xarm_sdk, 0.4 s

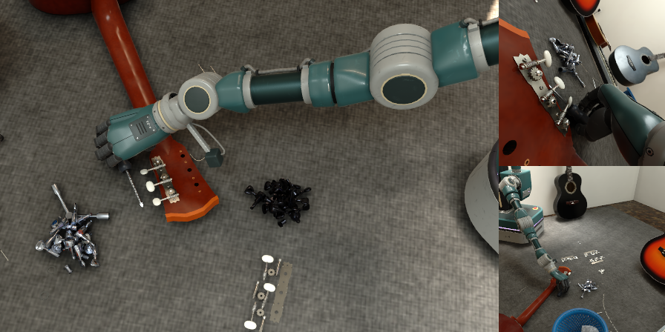R 632 -603 19, 20 -37 -91, 97 -4 23, 20, tips 7 27 124, 21 61 125, 4 63 127, -13 61 123, -28 65 109. Camera 823 -87 1004, -34 -33 -88, -80 60 8
arm.set_servo_cartesian([632.5, -602.8, 19.2, 165.8, 20.6, 82.3])
arm.set_gripper_position(178)
arm.move_thumb(7.5, 26.9, 124.0)
arm.move_index(20.9, 61.4, 124.9)
arm.move_middle(3.9, 62.6, 126.6)
arm.move_ring(-13.5, 61.1, 122.8)
arm.move_little(-27.9, 64.9, 108.7)

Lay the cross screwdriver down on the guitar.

arm.set_servo_cartesian([632.1, -603.2, 16.3, 165.8, 20.6, 82.2])
arm.set_gripper_position(46)
arm.move_thumb(9.9, 41.4, 120.5)
arm.move_index(20.5, 54.8, 122.9)
arm.move_middle(4.1, 58.8, 125.3)
arm.move_ring(-13.1, 58.5, 122.0)
arm.move_little(-27.9, 65.0, 108.7)
